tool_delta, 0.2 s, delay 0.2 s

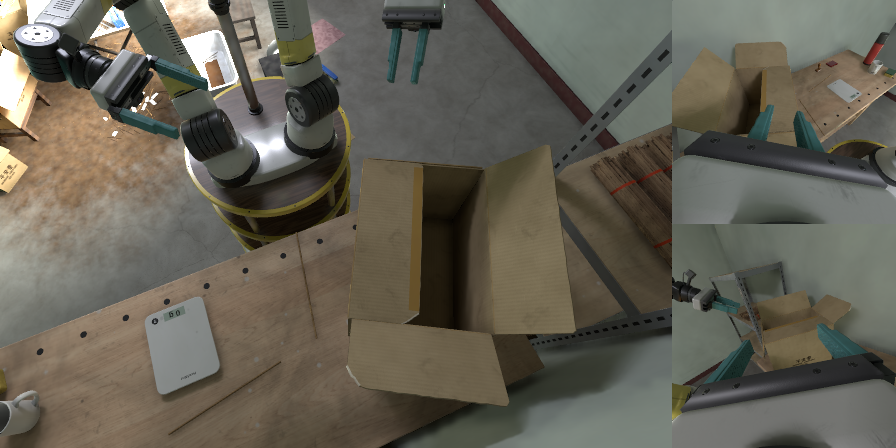R -291 516 464, 93 22 -29, -29 -3 -96, 110. L 117 551 561, -16 54 -83, -93 20 31, 36. Camera 1924, -3 92 40, 100 3 0

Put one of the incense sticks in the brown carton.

L522500572500489533500
